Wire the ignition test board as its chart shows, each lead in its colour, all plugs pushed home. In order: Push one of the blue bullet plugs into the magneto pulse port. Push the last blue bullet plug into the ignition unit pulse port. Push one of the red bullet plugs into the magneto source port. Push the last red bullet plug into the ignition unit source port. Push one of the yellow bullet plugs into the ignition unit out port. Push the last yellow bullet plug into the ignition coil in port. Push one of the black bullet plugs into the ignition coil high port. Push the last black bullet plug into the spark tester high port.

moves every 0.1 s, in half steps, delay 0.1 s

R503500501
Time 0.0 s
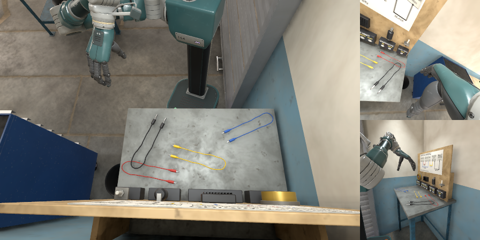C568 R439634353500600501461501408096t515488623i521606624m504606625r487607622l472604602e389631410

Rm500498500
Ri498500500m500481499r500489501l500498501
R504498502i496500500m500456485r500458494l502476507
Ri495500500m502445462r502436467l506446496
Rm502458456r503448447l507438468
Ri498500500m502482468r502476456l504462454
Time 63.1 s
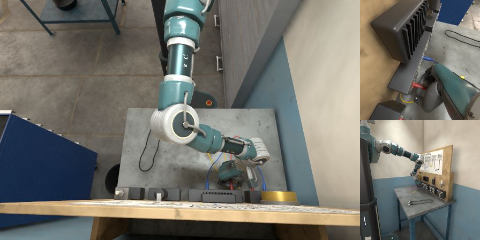C568 R539710264525586455405530505002t518534607i518557609m507545562r489543555l477542550e490612296

Rt499494500i499507500m500499502r500499502l500500501
Rt499494501i498510499m500499506r500499504l500499503
Rt499497499i499507499r501497505l501498506
Rt500500499i500502499m500500506r501498506l501499503
Rm499500506r500500504l501499505
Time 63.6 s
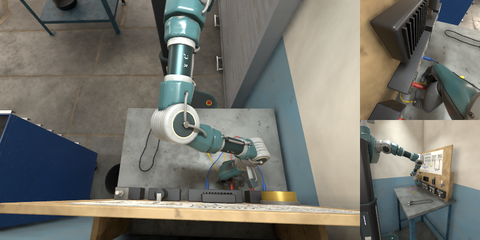C568 R539710264525586455405530505013t517527607i517567608m507544568r490541560l478540555e490612297

Rm499500505r500500504l501499504
R498498501m500500504l501499503
Rm500500502r500500502
R499496505r500500502l500500501
R496490514
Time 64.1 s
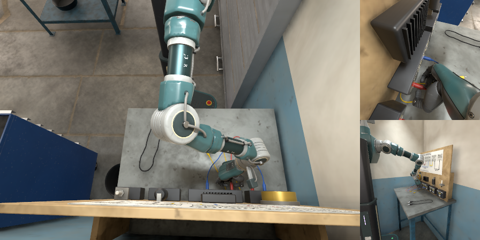C568 R539710263525586455405530505011t518528606i518566608m506544574r490541565l479539559e490612296

R495482524500502500500
R497474539498508501500
R500472548496516505500
R507484549493532508500
R514498545492546509500e548536507
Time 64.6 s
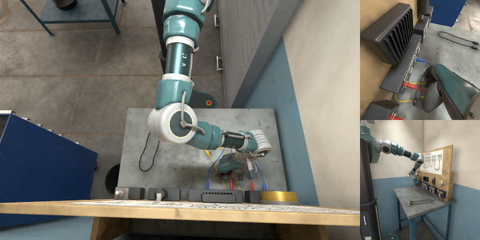C568 R538705272518585451405528513011t518528606i518566608m506544574r490540566l478539560e491612296

R517508546492556514500
R515510547495564515500
R512512549500568512500
R507510549505568509500
R502510547509568504500
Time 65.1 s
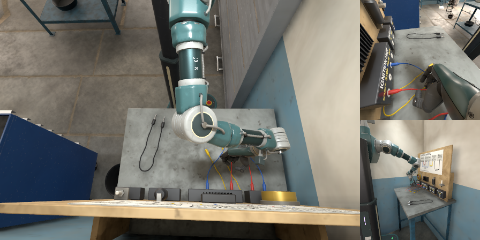C568 R541707284479583448424519562011t518528606i518566608m506544574r490540566l478539560e505624301

R496510546511566496500
R488508544513566490500
R483508539513566486500
R478508533510566481500
R476506530508566477500
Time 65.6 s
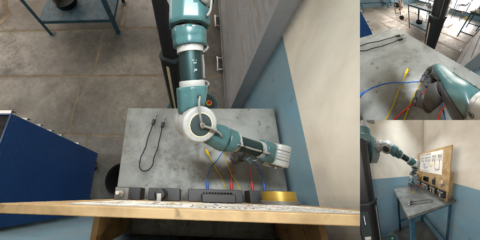C568 R538710296460589478476513596011t518528606i518566608m506544574r490540566l478539560e497625301

R473504525504566479500
R470504520502566480500
R467504514502566483500e431446491
R465502511501568486500e439438491
R465502506501568490500e448438493
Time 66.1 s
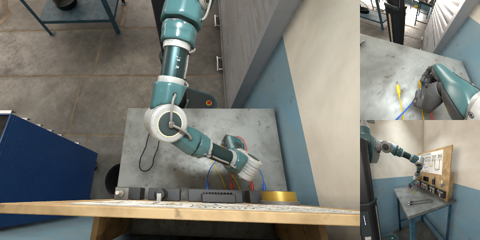C568 R530712303469595504539509592011t518528606i518566608m506544574r490540566l478539560e478612299

R462502501503568494500
R461500497507568496500
R462500494509566500500
R464502493511562499500
R467504491511554499500
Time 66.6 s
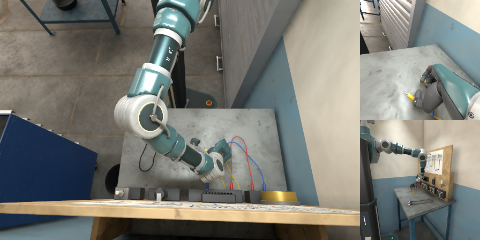C568 R521712303481595525586504551011t518528606i518566608m506544574r490540566l478539560e471598298

R475506489509542500500
R484508488506530499500
R488512486504518500500e470536520
R492514486e475540521
R499510494e489530513
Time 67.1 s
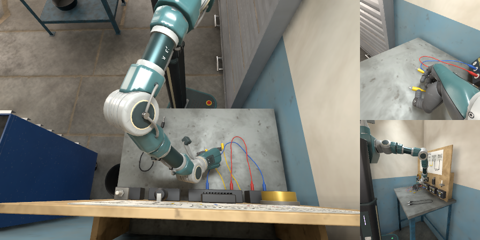C568 R516715299490593536597501523011t518528606i518566608m506544574r490540566l478539560e465602302

R500504500e499514503
Re502506499
hold
hold
hold
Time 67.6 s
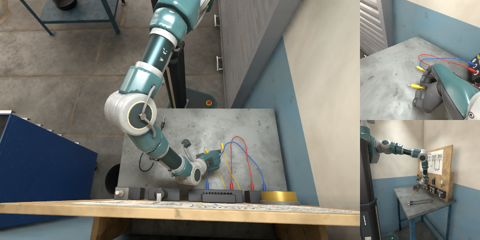C568 R516716299490593536597501523011t518528606i518566608m506544574r490540566l478539560e465603302

R503504505504498500500
R507512508510496501500
R508520509513496502500e500562521
R506526510514496504500e506566522
R503524510508496502500
